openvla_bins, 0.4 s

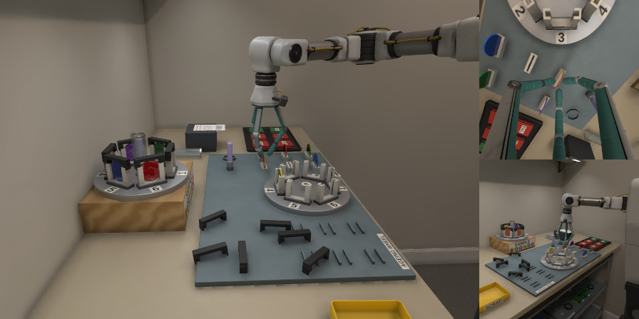R 74 -22 992, 0 93 36, -100 2 -4, 19, tips 0 -16 199, 14 8 199, -14 8 199. Base. Camera 414, 0 -93 -37

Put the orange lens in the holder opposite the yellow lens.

128 130 129 128 128 128 8 128 132 128 124 126 128 132 125 128 128 128 128
